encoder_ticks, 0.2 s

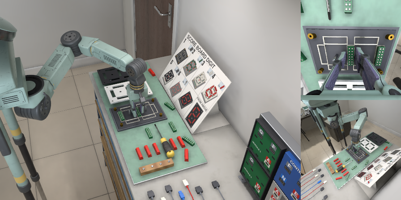R joints -56 102 84 115 76 91 30, 664 -21 43, 0 0 -100, -100 0 0, 26. Torso joints 618. Base. Camera 334 -1081 1115, 26 69 -67, 94 -34 0
1411,3212,3000,3356,2918,3078,2392,26,618,0,0,2048

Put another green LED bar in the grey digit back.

1411,3216,2994,3353,2913,3082,2393,27,618,0,0,2048
